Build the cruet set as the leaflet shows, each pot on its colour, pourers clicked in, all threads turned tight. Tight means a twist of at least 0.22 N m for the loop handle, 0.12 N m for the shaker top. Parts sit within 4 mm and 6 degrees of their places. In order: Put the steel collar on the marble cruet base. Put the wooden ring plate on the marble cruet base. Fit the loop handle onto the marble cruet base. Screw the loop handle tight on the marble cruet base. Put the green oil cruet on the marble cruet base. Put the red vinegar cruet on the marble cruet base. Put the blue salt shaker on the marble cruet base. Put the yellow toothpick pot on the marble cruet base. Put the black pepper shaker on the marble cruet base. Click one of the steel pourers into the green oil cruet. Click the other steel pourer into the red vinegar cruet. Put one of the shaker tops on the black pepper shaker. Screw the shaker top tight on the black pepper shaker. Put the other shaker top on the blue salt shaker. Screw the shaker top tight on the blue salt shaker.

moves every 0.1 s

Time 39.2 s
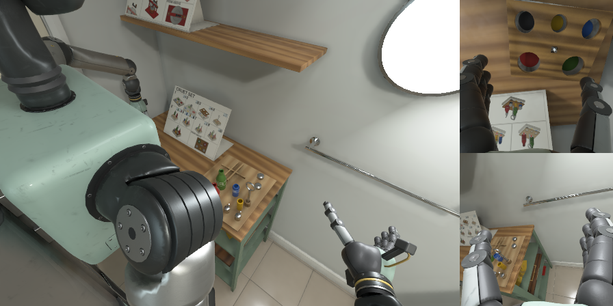C543 R582617317532521592589525463126t500425645i523574647m500574647r477574647e495633234 L385679496499600499434500575126t500574645i523427647m500427647r477427647e354569442

Li500478488m500499500r500478489
Lt500501500i500482490r500482490
Li500483489r500483489
Li500487491r500490492
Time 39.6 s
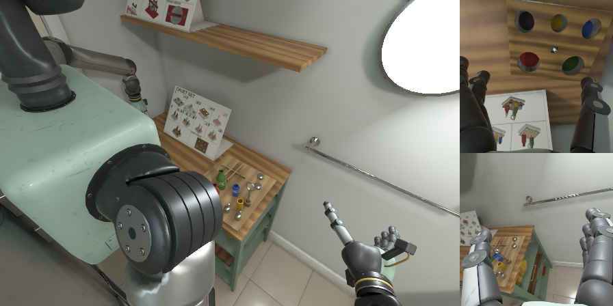C543 R582617317532521592589525463126t500425645i523574647m500574647r477574647e495633234 L385679496499600499434500575126t500575645i523406636m500426647r477406636e354569442

Lr500491493
hold
Lm500501500
L504498495t500496500m500504500
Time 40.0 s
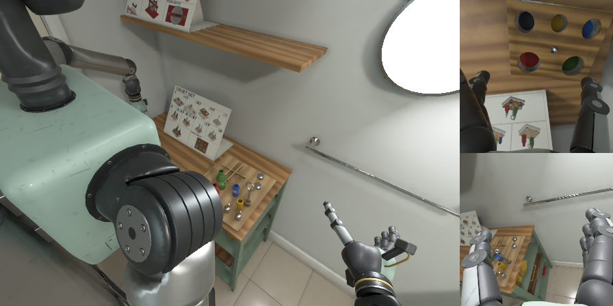C543 R582617317532521592589525463126t500425645i523574647m500574647r477574647e495633234 L385679496499600499434500575126t500575645i523399631m500426647r477397629e354569442

L511497490t500493500m500508500
L523496481t500490500m500510500
L534495471500501500500t500490499m500510500
L542494465500504500500t500491499m500510500
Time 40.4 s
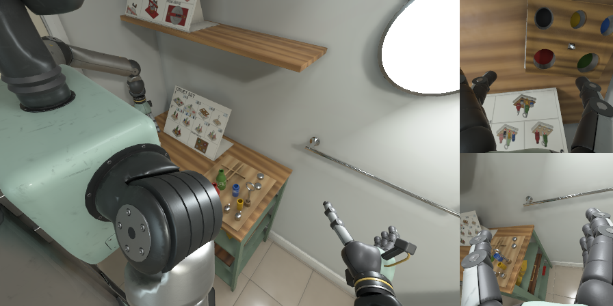C543 R582617317532521592589525463126t500425645i523574647m500574647r477574647e495633234 L395678489499600499434500575111t500566646i523399631m500437647r477397629e354568442

L546494462500507500500t500493499m500511499
L547494461500510500500t500494500m500511500e517495507
L547494461500512500500t500494500m500511500e522496508
L547493462500513499500t500493500m500511500e525497510
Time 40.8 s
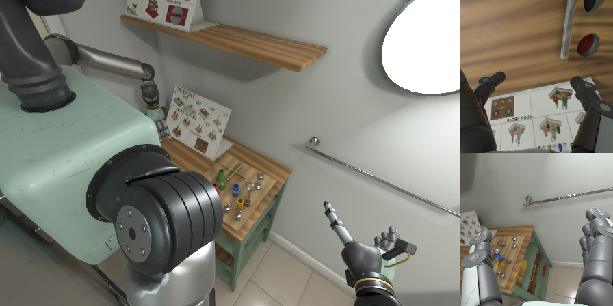C543 R582617317532521592589525463126t500425645i523574647m500574647r477574647e495634234 L416676474499600500445499584091t500558645i523399631m500450647r477397629e360567445

L547494461499514499500t500492500m500512500e530497510
L547494462499515500500t500491500m500512500
L547494460499517500500t500491500m500512500
L547494460499517500500t500491500m500512500
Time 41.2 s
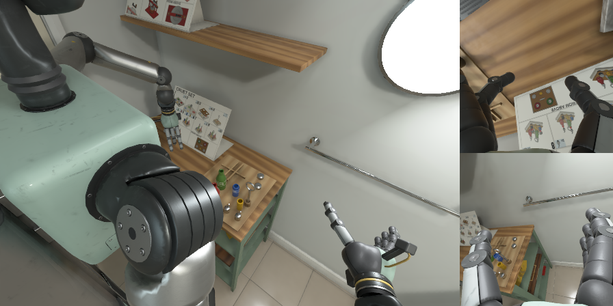C543 R583617317532521592589525463126t500425645i523574647m500574647r477574647e495633234 L438673458499600499466500594069t500550645i523399631m500463647r477397629e375566449

L547494461500517499500t500491500m500512500e545497506
L548494461500518499500t500491500m500512500e549495503
L548494461499519500500t500491500m500505500
L547494461499519500500t500490500m500505500
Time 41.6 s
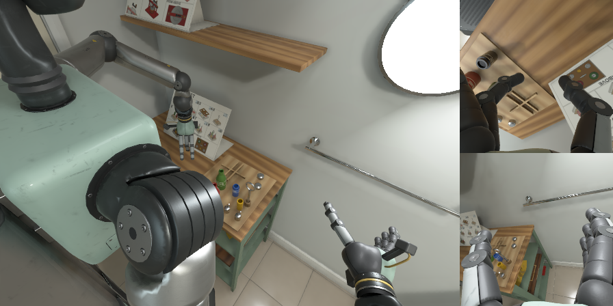C543 R583617317532521592589525463126t500425645i523574647m500574647r477574647e495633234 L460671442499600499492501600047t500541645i523399631m500476647r477397629e396565451

L546494462499518500500t500489500m500503500
L546494462499518500500t500488500
L546494462500518499500t500488500e553497484
L547494461500517499500t500496499i500499499m500506499e554494480
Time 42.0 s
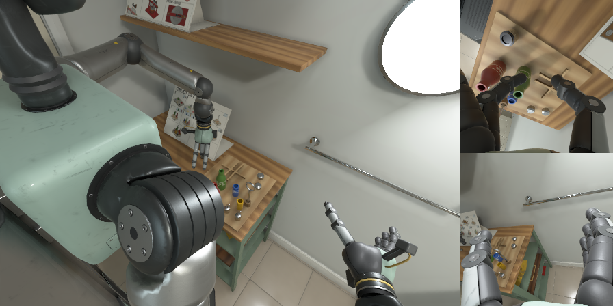C543 R583617317532521592589525463126t500425645i523574647m500574647r477574647e494633234 L481669426499600498520502598032t500529646i523399631m500479647r477397629e419565448

R498499499 L545494462499516500500t500498499m500501500
L546494461499516500500t500497499i500498498
L546493462500515500500t500494499i500498498m500504499
L545494462500514500500t500500501m500498500
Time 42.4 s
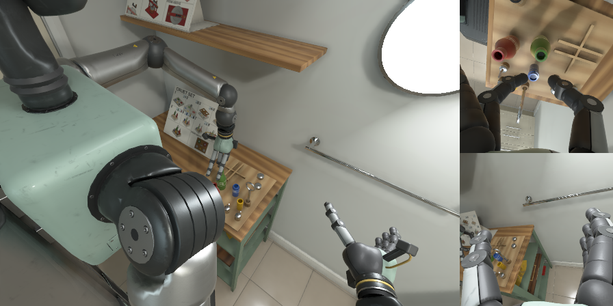C543 R583617316532521592589525463126t500425645i523574647m500574647r477574647e495634234 L503667411498600498543503590026t500525645i523400631m500481646r477397629e442564437

L546495461499512499500t500498500
L543497463499510499500i500497497
L541498465500508499500
L532499473500505500500
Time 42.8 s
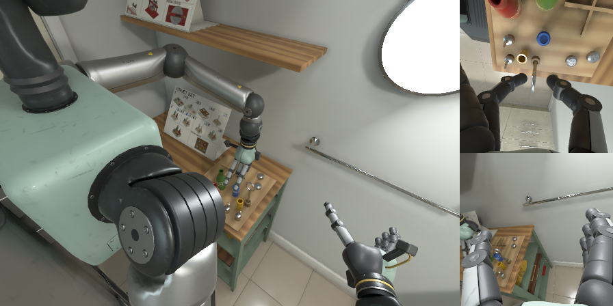C543 R583617316532521592589525463126t500425645i523574647m500574647r477574647e494634234 L523665396498600497556503583027t500524645i523400631m500479646r477397629e461565420

L521501481t500499500
L510502491i500496497
L502500497
Li500498498
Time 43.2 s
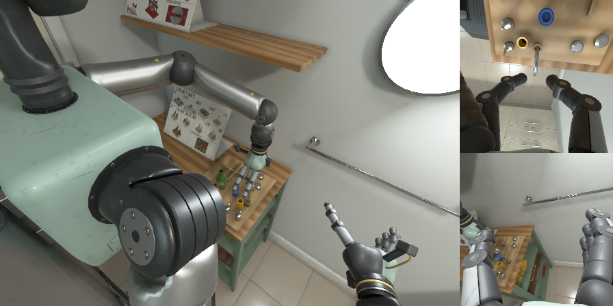C543 R583617316532521592589525463126t500425645i523574647m500574647r477574647e494634234 L530666391497600497558504581026t500523645i523398630m500479646r477397629e466566413

hold
hold
hold
hold
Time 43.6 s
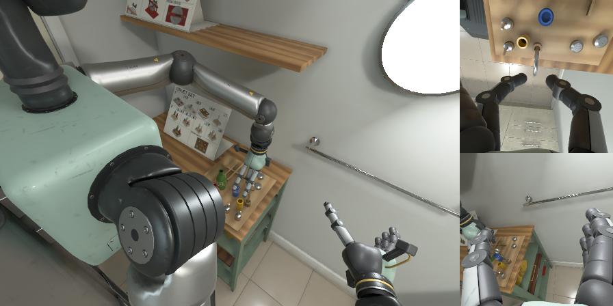C543 R583617316532521592589525463126t500425645i523574647m500574647r477574647e494634234 L530666391498600497558504582026t500523645i523397629m500479646r477397629e466566413

L498500501
hold
hold
hold
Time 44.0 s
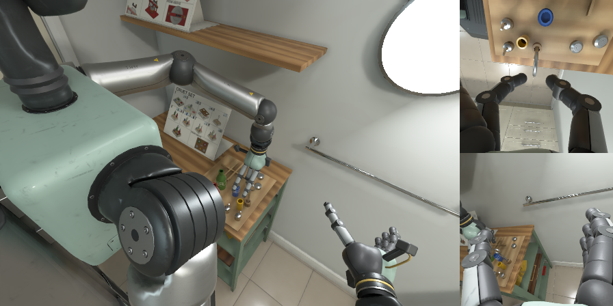C543 R583617317532521592589525463126t500425645i523574647m500574647r477574647e494634234 L530666391498600497558504582026t500523645i523397629m500479646r477397629e466566413

L498516499
L498532498
L497536498
L498533499501501499500
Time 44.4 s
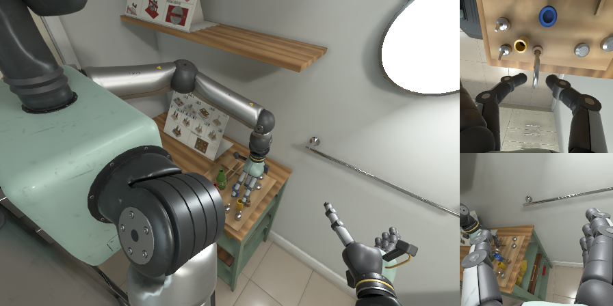C543 R583617316532521592589525463126t500425645i523574647m500574647r477574647e494634234 L530677391497600497558504582026t500523645i523397629m500479646r477397629e467573411

L498529500
L498525499500500499500t500499500m500501500e501513492
L497523499t500498500
L498518500t500494498i500502502m500510497r500501501
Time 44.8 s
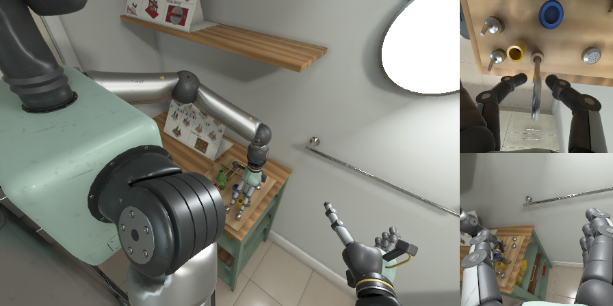C543 R583617316532521592589525463126t500425645i523574647m500574647r477574647e494633234 L529689390498600498558503581025t500522645i523397629m500479646r477397629e468580408

L498510500t500499500i500499500m500501500r500501500
L499502500t500499500m500500501
Lt500492498i500501501m500511497r500501501
Lt500500501i500500499m500500501r500497497
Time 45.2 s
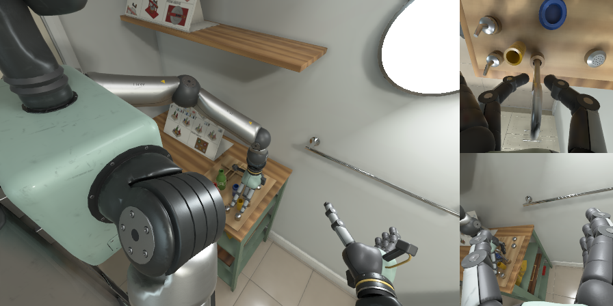C543 R583617316532521592589525463126t500425645i523574647m500574647r477574647e494633234 L529692390498600498558503581018t500519644i523398630m500484646r477401633e468582407

Lt500498501i500500499m500502501
Lt500498501m500501502r500497497
hold
Lt500495500m500505500
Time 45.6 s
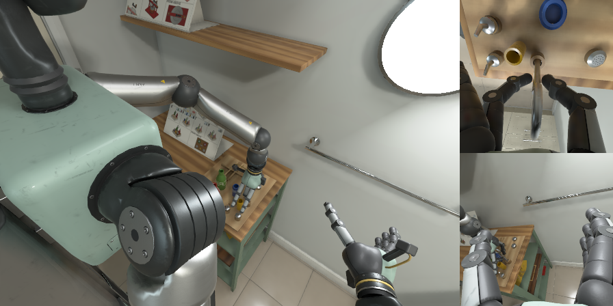C543 R583617316532521592589525463126t500425645i523574647m500574647r477574647e494634234 L529692390498600498558503581011t500516645i523402633m500487647r477401632e468582407

Lt500496500m500505500
Lt500496500m500505500
Lt500497499m500506498
Lt500491496i500498498m500516492r500499499
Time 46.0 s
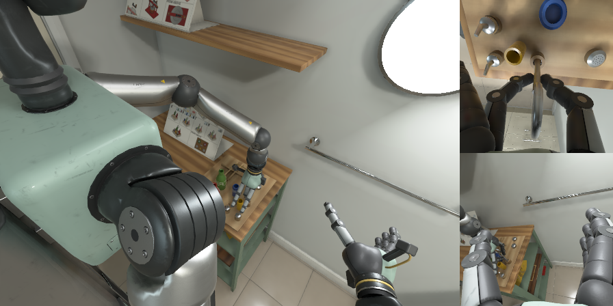C543 R583617316532521592589525463126t500425645i523574647m500574647r477574647e494633234 L529692390498600498558503581006t500513645i523402633m500490647r477401632e468582407

Lt500484492i500501501m500525485r500502502
Lt500482490i500504503m500528483r500505504
Lt500481491i500505504m500528484r500506505
Lt500487494i500506505m500520490r500507505
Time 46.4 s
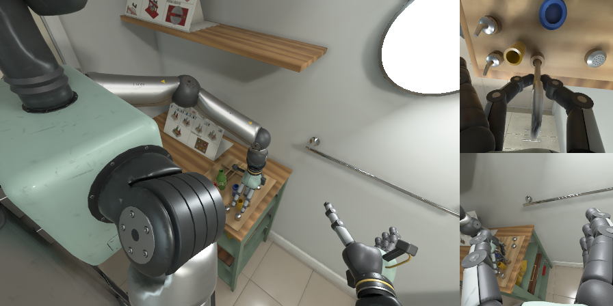C543 R583617317532521592589525463126t500425645i523574647m500574647r477574647e494634234 L529692390498600498558503581002t500512644i523406637m500492646r477406637e468582407

Lt500490496i500506504m500517492
hold
Li500504502
Li500504502r500499499
L498495500i500504502
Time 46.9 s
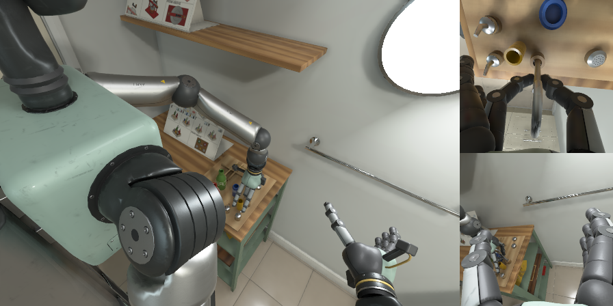C543 R583617316532521592589525463126t500425645i523574647m500574647r477574647e494633234 L529692390498600498558503581002t500512644i523413641m500492646r477414642e468582407

L498488500i500505503
L497479501
L495472504i500504502
L486468508500499500500t500487494i500502501m500521489
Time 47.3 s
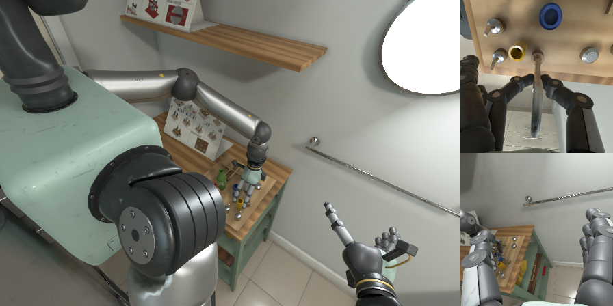C543 R583617316532521592589525463126t500425645i523574647m500574647r477574647e494634234 L529684391498600498558503581002t500512644i523418644m500492646r477416643e467577411

L473465515500498500500t500484493m500524487
L459467519500493500500t500482491i500501500m500527484
L449473521500485500500t500480489m500530481
Re503500500 L443480523499479500500t500478488m500533478e456489544
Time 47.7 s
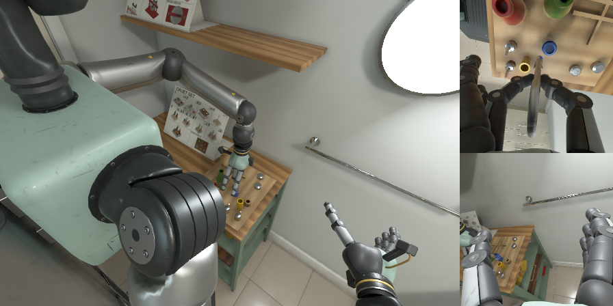C543 R583617317532521592589525463126t500425645i523574647m500574647r477574647e494634234 L513671397499600498548502588001t500511644i523420644m500492646r477416643e453568428

Re503500500 L442487526499474500500t500477488i500502501m500535477e455484539
L444492528500470500500t500478488e453486534
L445496532500468501500e448494533
L446499537499465501500
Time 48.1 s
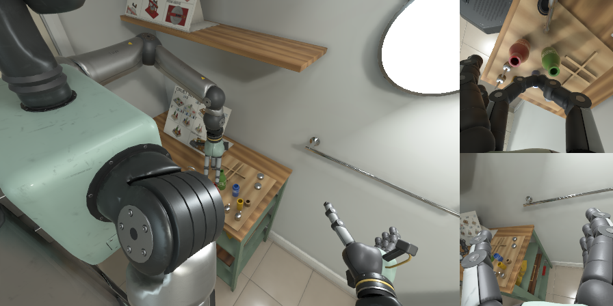C543 R583617316532521592589525463126t500425645i523574647m500574647r477574647e494633234 L488667409501600498507502600000t500508643i523422645m500497644r477416643e430563443

L457501532499471500500t500502503i500476484m500498503r500481486
L479500516500486500500t500500503m500499503
Lt500500502
Lt500496500
